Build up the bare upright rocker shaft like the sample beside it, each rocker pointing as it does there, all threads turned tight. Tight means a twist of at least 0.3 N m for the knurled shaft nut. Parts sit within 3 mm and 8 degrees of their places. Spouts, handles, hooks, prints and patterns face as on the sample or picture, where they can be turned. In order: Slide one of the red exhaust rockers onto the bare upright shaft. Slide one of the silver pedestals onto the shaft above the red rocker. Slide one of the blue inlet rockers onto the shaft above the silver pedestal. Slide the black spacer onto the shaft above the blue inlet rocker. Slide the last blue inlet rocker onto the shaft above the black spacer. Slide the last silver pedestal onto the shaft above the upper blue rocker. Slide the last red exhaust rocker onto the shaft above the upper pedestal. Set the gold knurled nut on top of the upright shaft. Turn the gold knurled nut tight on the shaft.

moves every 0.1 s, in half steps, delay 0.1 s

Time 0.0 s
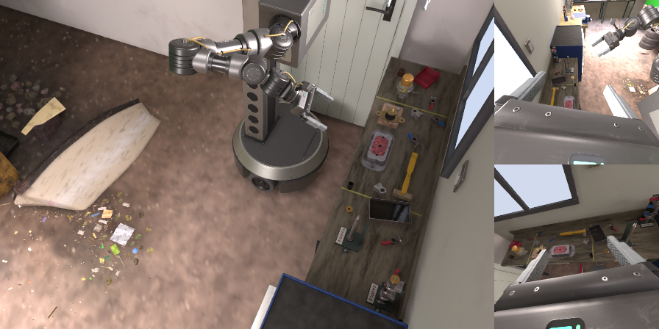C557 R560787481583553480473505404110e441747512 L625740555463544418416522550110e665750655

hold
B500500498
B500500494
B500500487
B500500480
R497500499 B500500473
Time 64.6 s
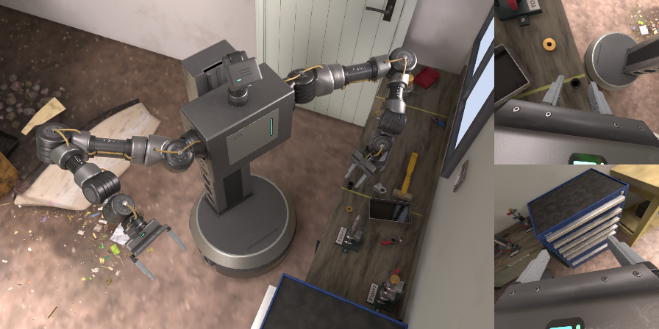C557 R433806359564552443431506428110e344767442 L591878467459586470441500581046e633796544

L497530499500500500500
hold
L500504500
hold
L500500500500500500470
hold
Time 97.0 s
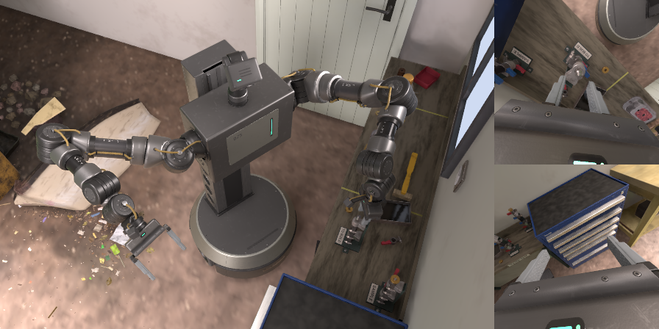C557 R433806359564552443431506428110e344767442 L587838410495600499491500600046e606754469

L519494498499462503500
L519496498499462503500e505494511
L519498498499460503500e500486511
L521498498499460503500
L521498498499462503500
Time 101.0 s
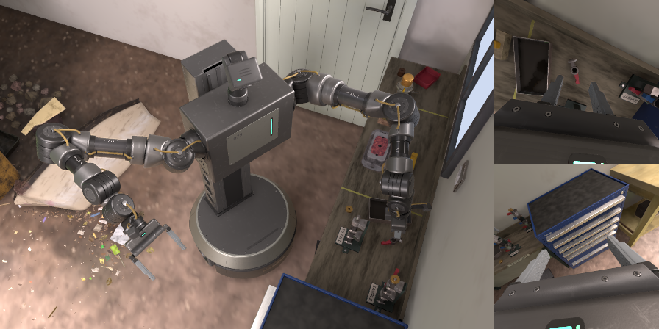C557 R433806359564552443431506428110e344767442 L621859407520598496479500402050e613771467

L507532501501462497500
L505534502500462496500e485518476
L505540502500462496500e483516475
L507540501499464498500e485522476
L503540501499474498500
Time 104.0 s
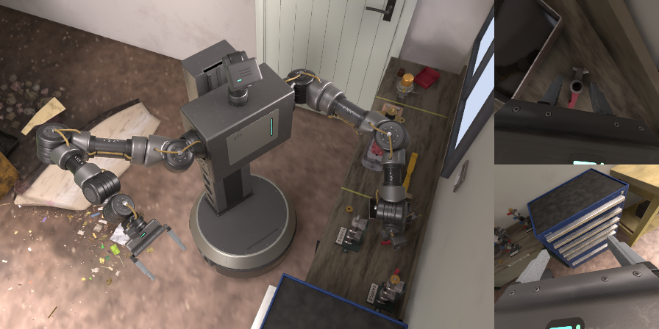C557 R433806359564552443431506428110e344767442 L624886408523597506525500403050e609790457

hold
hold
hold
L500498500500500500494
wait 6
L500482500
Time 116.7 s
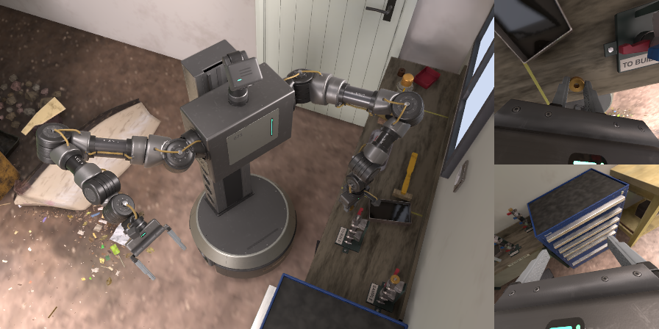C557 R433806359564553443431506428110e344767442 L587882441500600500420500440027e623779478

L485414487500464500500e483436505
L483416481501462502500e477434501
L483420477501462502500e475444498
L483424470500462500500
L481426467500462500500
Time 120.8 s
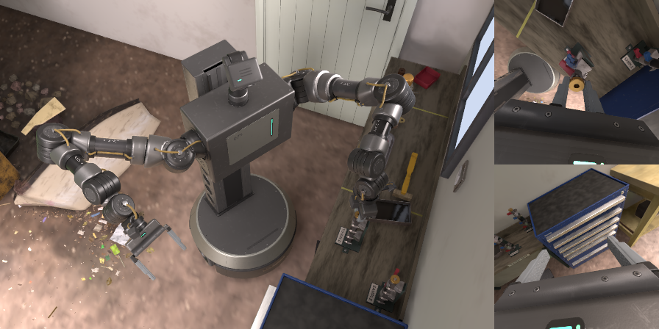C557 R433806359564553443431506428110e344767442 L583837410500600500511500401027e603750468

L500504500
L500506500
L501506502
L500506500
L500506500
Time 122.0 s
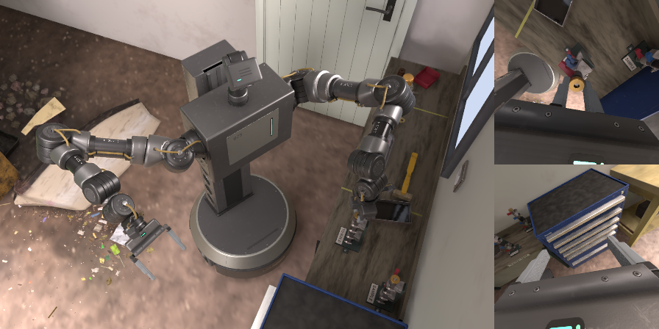C557 R433806359564552443431506428110e344767442 L583838410500600500511500401027e603752467

hold
hold
hold
L500500500500496500500
L500500500500476500500
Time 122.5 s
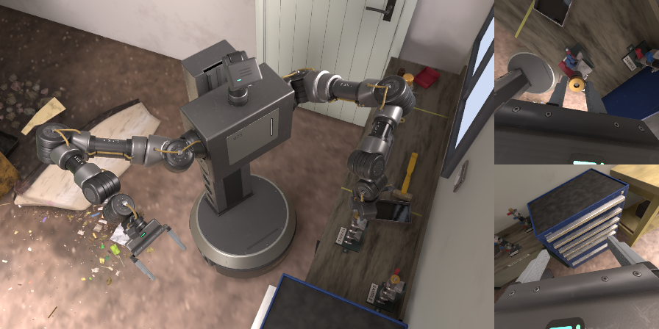C557 R433806359564552443431506428110e344767442 L583839410500600500511500401034e603752467

L500500500500452500500e502504499
L500500500500428500500
L500500500500412500500e498496501
L503500501500404500500
L501498502500404500500e503502501
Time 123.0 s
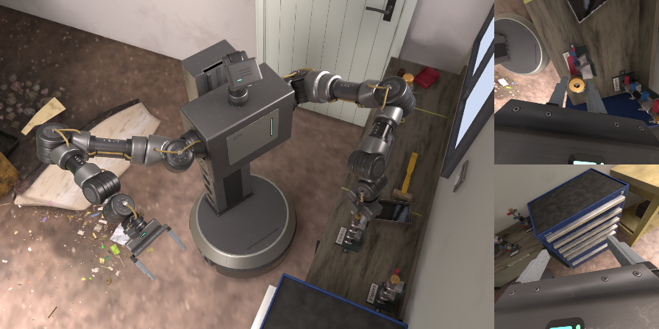C557 R433806359564553443431506428110e344767442 L583839410500600500563500422034e604753467

L500500500500402500500e498496501
L500500500500400500500e496494500
L500500500500402500500
L500500500500406500500e502504499
L502500499500418500500e496494502
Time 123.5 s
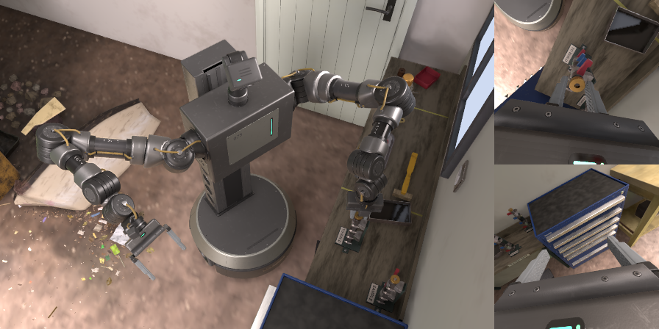C557 R433806359564552443431506428110e344767442 L583839410500600500600500498034e604753467

L500500500500436500500
L498500501500462500500
hold
hold
hold
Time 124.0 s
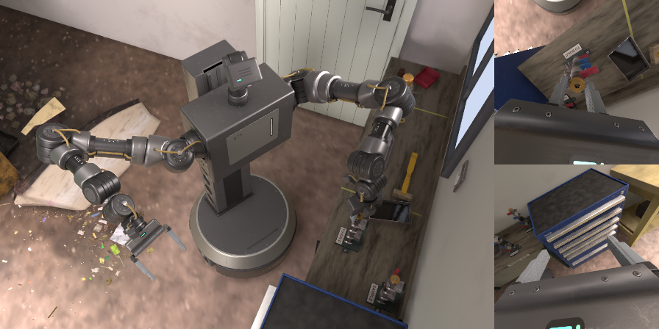C557 R433806359564552443431506428110e344767442 L583839410500600500593500536034e603753467

L501500502500500500489
hold
hold
hold
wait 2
L500500500500508500500
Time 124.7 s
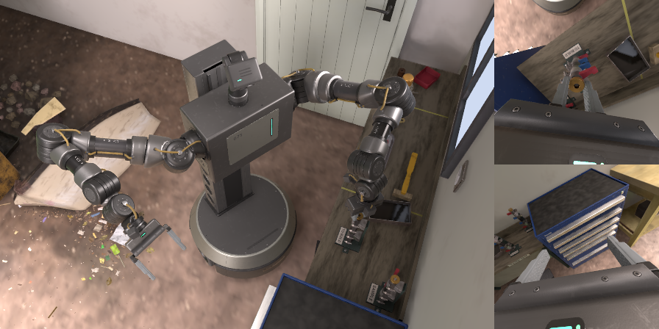C557 R433806359564552443431506428110e344767442 L583839410500600500593500536027e604753467

L500500500500518500500
L500502500500534500500
L500502500500552500500e494488502
L500502500500576500500
L500502500500596500500
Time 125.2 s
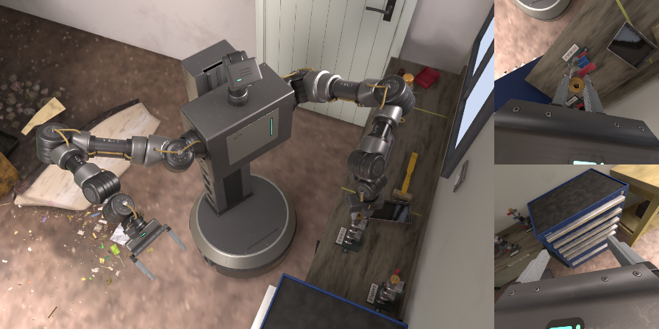C557 R433806359564552443431506428110e344767442 L583839410500600500600500507027e603752467

L500502500500610500500e488482503
L500502500500616500500
L500502500500616500500
L500500500500616500500e483480501
L500500500500614500500
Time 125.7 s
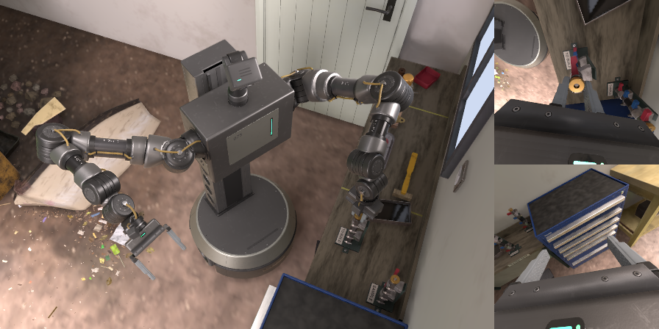C557 R433806359564552443431506428110e344767442 L583839410500600500560500420027e600747468

L500500500500616500500e493492499
L500500500500614500500
L500500500500616500500e499500498
L500500500500616500500
L500500500500616500500e501504497
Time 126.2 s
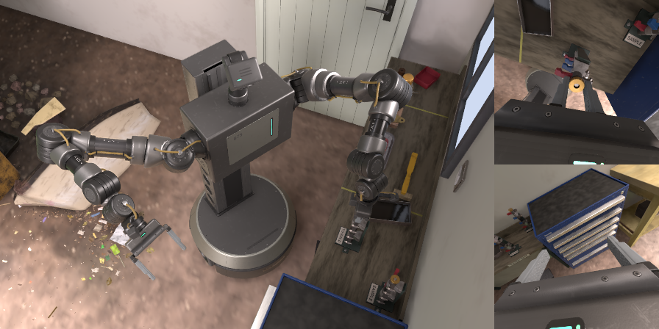C557 R433806359564552443431506428110e344767442 L583839410500600500472500404027e598745468

L500500500500616500500
L500500500500614500500e499502498
L500500500500614500500e499502498
L500500500500616500500e501502497
L500500500500616500500e499500498
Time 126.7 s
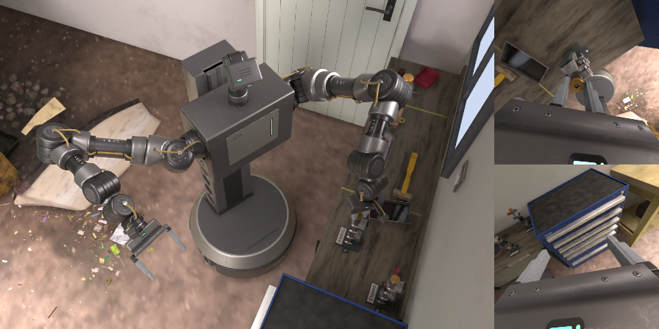C557 R433806359564552443431506428110e344767442 L583839410500600500401500486027e598745468

L500500500500616500500
L500500500500614500500e499502498
L500500500500616500500
L500500500500614500500e504504500
L500500500500616500500
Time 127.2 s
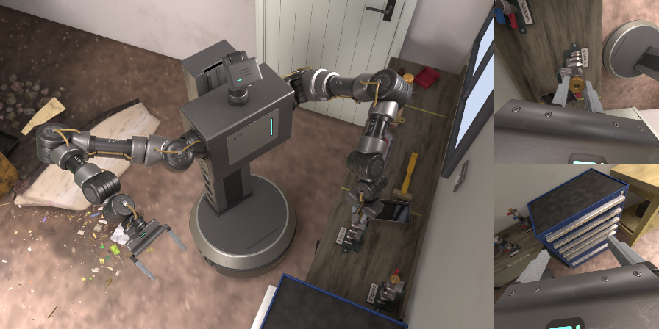C557 R433806359564553443431506428110e344767442 L583839410500600500437500578027e597744467

L500500500500616500500e503502501
L500500500500614500500
L500500500500604500500
L500500500500588500500
L500498500500560500510
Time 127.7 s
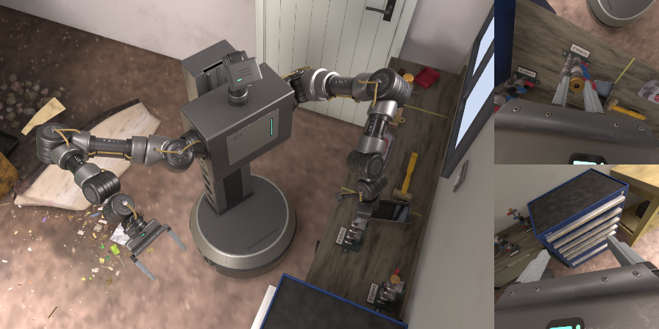C557 R433806359564552443431506428110e344767442 L583839410500600500523500597027e597743467

L500498500500528500507
hold
hold
L500500500500486500500
L500500500500460500500
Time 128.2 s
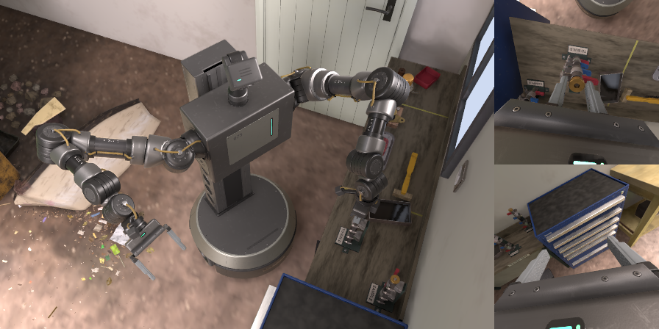C557 R433806359564552443431506428110e344767442 L583839410500600500548500588034e595742467

L500500500500432500500
L501500502500410500500
L500500500500396500500
L500500500500392500500
L500500500500390500500
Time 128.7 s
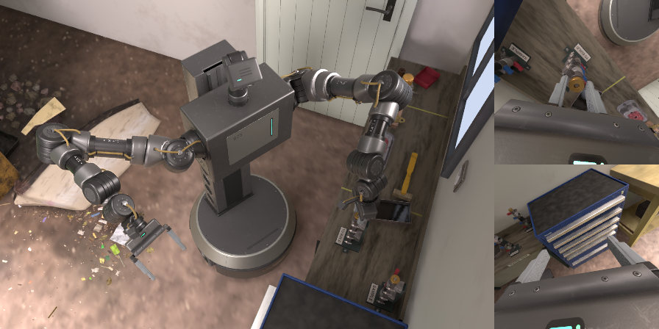C557 R433806359564552443431506428110e344767442 L583839410500600500478500598034e598746467

L500500500500390500500
L500502500499392498500
L500500500499392498500
L500500500500392500500
L500500500500392500500e509512500
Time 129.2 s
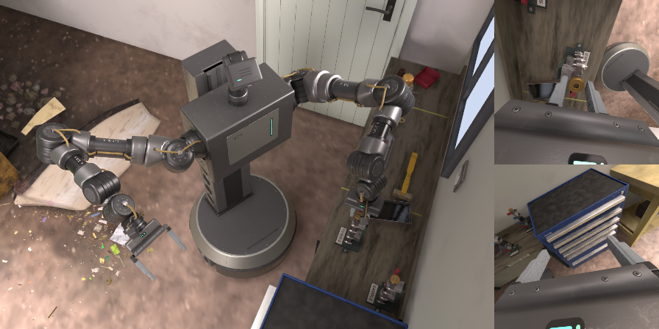C557 R433806359564552443431506428110e344767442 L583839410500600500406500535034e602751467

L500500500500390500500e499496503
L500500500500392500500
L498500501500390500500e501500502
L500500500500392500500e499496503
L501498502500392500500
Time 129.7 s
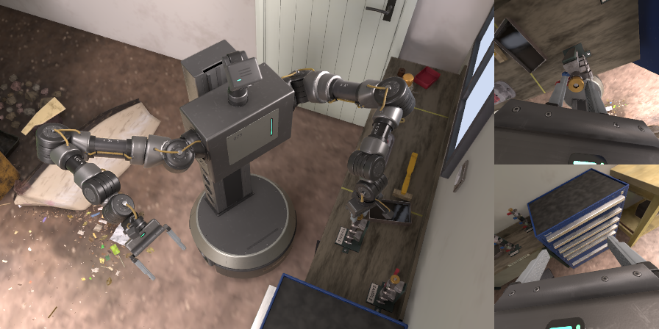C557 R433806359564552443431506428110e344767442 L583839410500600500419500442034e603753467

L500500500500392500500e501498502
L500500500500390500500
L500500500500392500500e502502499
L500500500500390500500e498496501
L501500502500390500500
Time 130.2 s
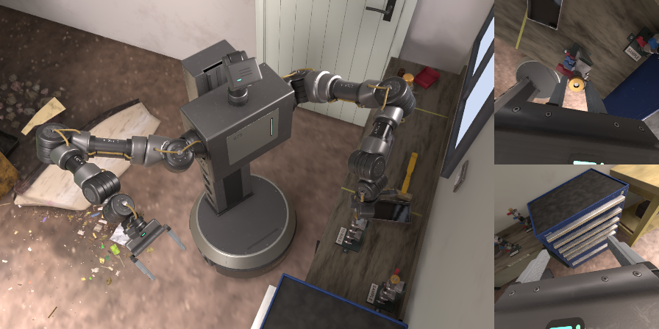C557 R433806359564552443431506428110e344767442 L583839410499600500503500400034e604753467

L500500500500392500500e500500500
L500500500500392500500e496496500
L500498500500392500500
L498500501500390500500e498498501
L500500500500390500500
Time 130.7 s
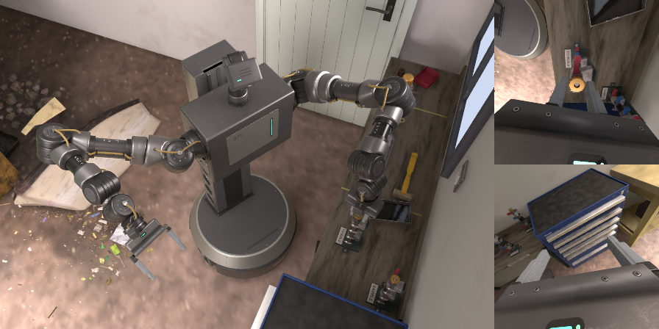C557 R433806359564552443431506428110e344767442 L583839410500600499585500447034e604753467

L502500499500392500500e502504499
L500500500500402500500
L501500502500416500500e498494501
L500500500500442500500
L500500500500472500500
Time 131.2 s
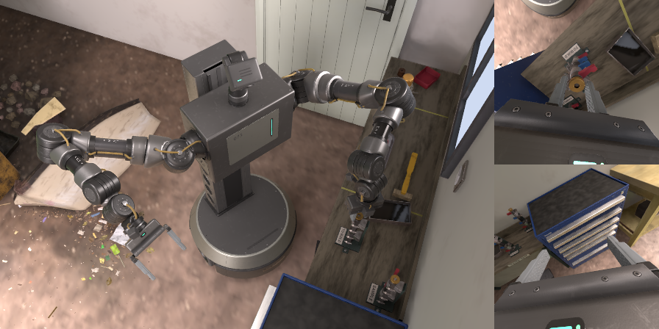C557 R433806359563553443431506428110e344767442 L583839410500600500595500530034e604753467

hold
hold
L501500502500528500488e494490502
L501498502500556500500
L500498500500582500500
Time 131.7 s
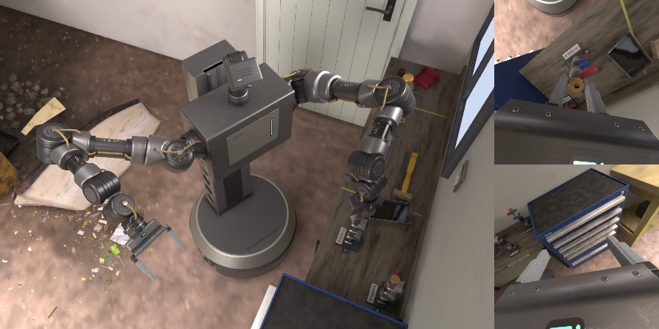C557 R433806359564552443431506428110e344767442 L584839410500600500595500530034e603752467

L500500500500598500500
L500500500500608500500e486480502
L500500500500610500500
L500500500500610500500
L500500500500608500500e485480500
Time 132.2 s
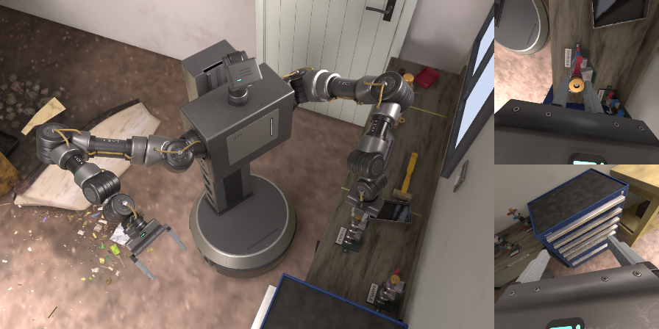C557 R433806359564552443431506428110e344767442 L583839410500600499579500439027e601748468

L500500500500610500500
L500500500500610500500e493492499
L500500500500610500500
L500500500500610500500e499500498
L500500500500610500500
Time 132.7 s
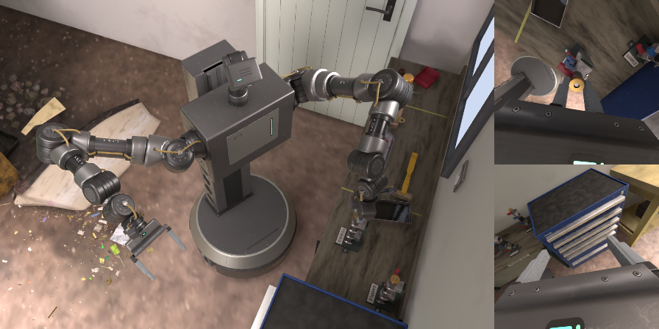C557 R433806359564552443431506428110e344767442 L583839410499600500503500400027e598745468

L500500500500608500500e497500499
L500500500500610500500e501504497
L500500500500610500500
L500500500500608500500e499502498
L500500500500608500500
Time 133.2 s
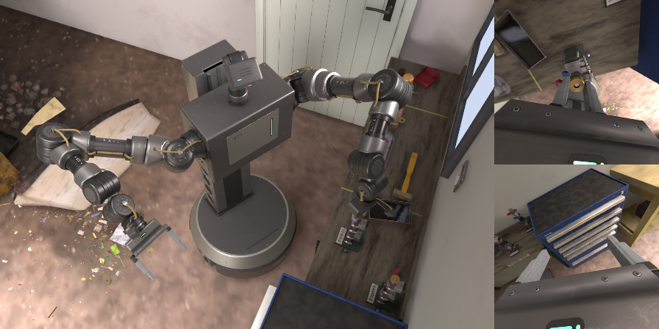C557 R433806359564553443431506428110e344766442 L583839410499600500418500442027e598744468

L500500500500610500500e500502500
L500500500499610498500e499500498
L500498500500608500500
L500498500500610500500e499500498
L500498500500608500500
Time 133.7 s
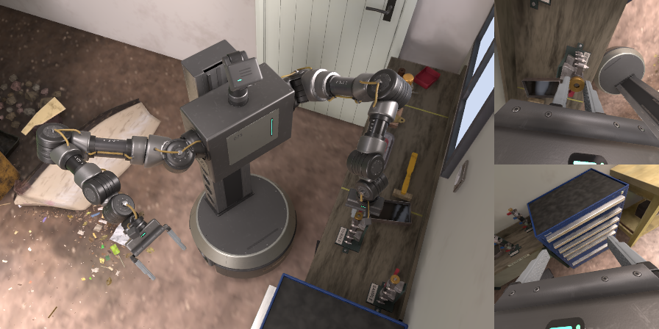C557 R433806359564553443431506428110e344767442 L583839410500600501411500545027e597744467

L500498500500610500500e504504500
L500498500500610500500
L500498500500608500500e504504500
L500498500500610500500
L500498500500608500500
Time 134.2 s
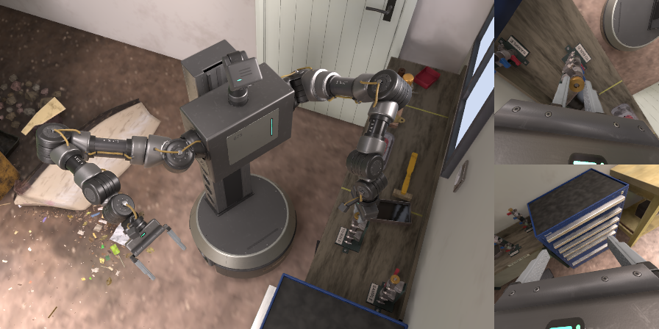C557 R433806359564552443431506428110e344767442 L583839410500600500488500599027e598745467

L500498500500592500500
L500498500500570500510
L500500500500542500507
L500500500500512500500
L500502500500476500500
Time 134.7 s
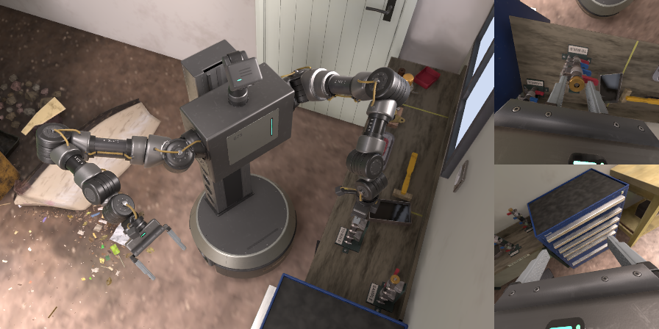C557 R433806359564552443431506428110e344767442 L584839410501600500548500588036e596742467

L500500500500446500500
L500500500500420500500
L500500500500400500500
L501500502500392500500
L501500502500390500500
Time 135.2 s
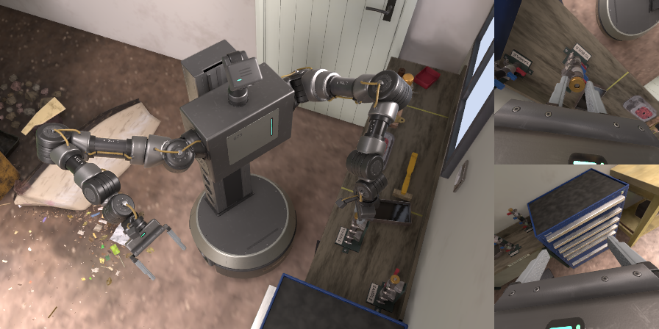C557 R433806359564552443431506428110e344767442 L583839410500600500497500600034e598745467

L500500500500392500500
L500502500500392500500e510516498
L500500500500392500500
L501500502500390500500
L500500500500390500500
